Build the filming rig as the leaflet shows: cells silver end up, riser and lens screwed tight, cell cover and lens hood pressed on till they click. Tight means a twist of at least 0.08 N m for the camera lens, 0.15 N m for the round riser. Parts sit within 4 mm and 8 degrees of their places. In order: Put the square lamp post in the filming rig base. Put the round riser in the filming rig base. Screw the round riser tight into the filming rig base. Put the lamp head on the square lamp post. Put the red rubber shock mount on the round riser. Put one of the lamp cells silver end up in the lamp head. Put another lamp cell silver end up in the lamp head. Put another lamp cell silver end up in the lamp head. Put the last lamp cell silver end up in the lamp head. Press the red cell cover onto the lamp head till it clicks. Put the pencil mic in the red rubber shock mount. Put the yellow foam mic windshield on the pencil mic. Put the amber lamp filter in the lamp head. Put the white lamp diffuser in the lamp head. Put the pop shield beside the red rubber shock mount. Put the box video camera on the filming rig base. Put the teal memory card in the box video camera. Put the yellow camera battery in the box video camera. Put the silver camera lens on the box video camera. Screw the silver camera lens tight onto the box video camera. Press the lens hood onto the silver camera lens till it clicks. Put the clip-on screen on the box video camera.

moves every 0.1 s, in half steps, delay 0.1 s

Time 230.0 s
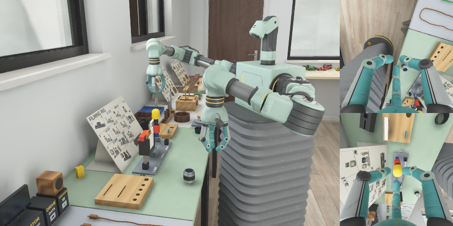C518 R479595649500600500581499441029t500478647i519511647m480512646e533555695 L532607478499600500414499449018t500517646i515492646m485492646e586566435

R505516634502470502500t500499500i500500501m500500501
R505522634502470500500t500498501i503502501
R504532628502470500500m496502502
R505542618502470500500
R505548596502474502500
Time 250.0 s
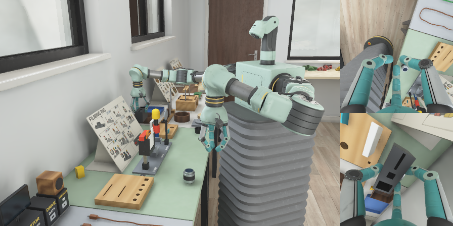C518 R453628679500600501401500511046t500459647i523514645m479515645e522581686 L532607478499600500414499449018t500517646i515492646m485492646e586566435

R524390417498416498500e492426499
R528396411500412498500e491422495 Le498500502
R531404405500408498500e489432485
R532412396500404498500e484440477
R534422388498400498500e481450472
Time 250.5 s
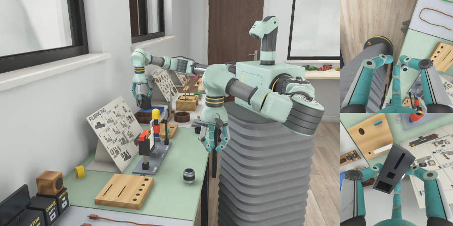C518 R459606658501600501419501442046t500459647i523514645m480514645e521565685 L532607478499600500414499449018t500517646i515492646m485492646e586566435

R533432382498396498500e477452464
R537448378500394498500
R536460376500394500500
R538474374498394498500
R538488376498392498500
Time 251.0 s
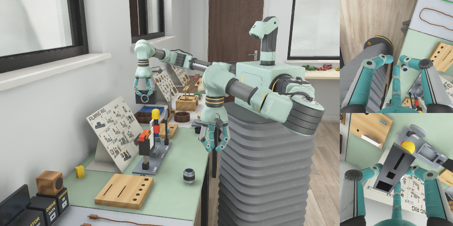C518 R467595629501600501491501400046t500458647i524513645m480514645e515556676 L532607478499600500414499449018t500517646i515492646m485492646e586566435

R538506376498392498500
R537524378498392500500
R535546384498396498500
R534564394498400498500
R530586413498410500500
